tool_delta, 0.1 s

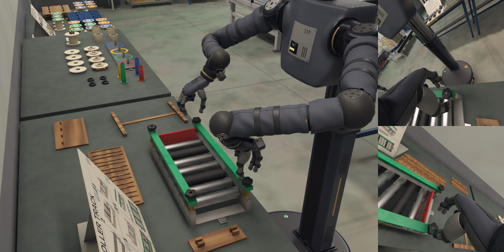R 4 673 1330, -1 100 0, -99 -1 -16, 46, tips 15 16 124, 24 77 125, 6 77 125, -10 40 66, -21 39 59. L 162 676 934, 0 100 0, -68 0 -73, 45, tips 15 -17 124, 24 -77 126, 6 -77 125, -10 -40 66, -21 -39 59. Base. Camera 830, -1 49 87, 100 2 0

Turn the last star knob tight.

R501506503501500500499t501501500i500500500m500500501r500500500l500500500 L497506503501500500501t500500500i500500499m500500500r500500500l501500499 B543500496
